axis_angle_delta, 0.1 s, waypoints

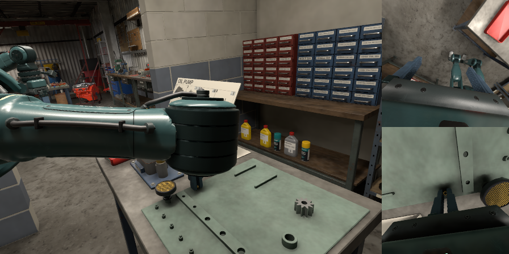R 441 -300 16, 0 0 -100, -93 38 0, 9. L 337 319 214, 0 0 -100, 0 -100 0, 110. Base. Camera 11 -631 376, 75 57 -33, 58 -81 -10

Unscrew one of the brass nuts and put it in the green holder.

right position: 0.0 0.0 -0.6; rotation: 0.02 -0.23 0.97 0.2; gripper: 0.0
left position: 0.0 0.0 0.0
base: 0.0 0.0 0.0
